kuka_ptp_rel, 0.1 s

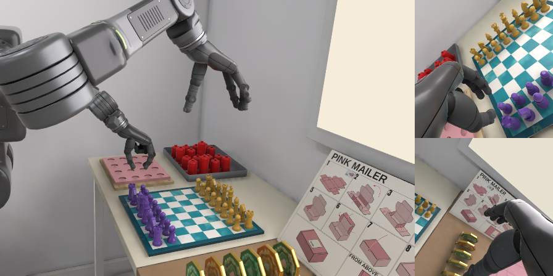R joints 110 76 -84 116 -100 80 -139, 434 -344 411, 5 0 -100, 100 0 5, 96, tips 15 -12 123, 21 106 124, 4 106 125, -13 107 122, -28 104 102. L joints 58 33 -84 125 22 -91 83, 388 59 131, 4 0 -100, -100 7 -4, 24, tips 15 -26 124, 24 -65 125, 7 -65 125, -10 -40 66, -21 -39 59. Torso joints 374. Base. Camera 88 -1032 565, 42 86 -28, 91 -42 7

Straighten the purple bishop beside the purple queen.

R: PTP_REL {A1 0.14, A2 -0.11, A3 0.08, A4 -0.07, A5 0.10, A6 0.19, A7 0.00}
L: PTP_REL {A1 -0.58, A2 -2.83, A3 -0.99, A4 -1.67, A5 -1.34, A6 -0.50, A7 0.47}
L: GRIP(15.8)
L: SET_thumb({thumb_x 0.0, thumb_y -6.5, thumb_z -1.7})
L: SET_index({index_x -1.3, index_y 2.7, index_z -1.2})
L: SET_middle({middle_x 0.0, middle_y 3.2, middle_z -1.2})
L: SET_ring({ring_x 1.0, ring_y 0.0, ring_z -1.5})
L: SET_little({little_x -0.1, little_y -1.0, little_z -1.5})
SET_torso({t1 -1.2})
